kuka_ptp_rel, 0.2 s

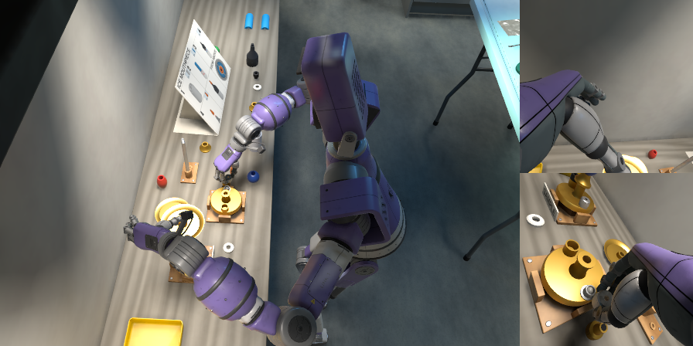R joints 30 58 -40 119 49 -51 6, 389 -183 97, 1 0 -100, 76 65 0, 19, tips 15 27 124, 24 61 126, 6 61 125, -10 43 56. L joints 79 66 -37 101 97 -62 51, 517 230 475, 7 -76 -64, -100 -9 0, 96, tips 15 12 123, 21 -106 124, 4 -106 125, -13 -107 122. Torso joints 511. Base. Camera 234 832 1522, 2 -59 -81, -100 -6 2

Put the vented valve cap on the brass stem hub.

R: PTP_REL {A1 0.16, A2 -0.91, A3 -0.37, A4 -0.22, A5 -0.60, A6 -0.42, A7 0.26}
R: GRIP(3.9)
L: PTP_REL {A1 0.00, A2 0.02, A3 0.01, A4 0.05, A5 0.00, A6 0.01, A7 0.03}
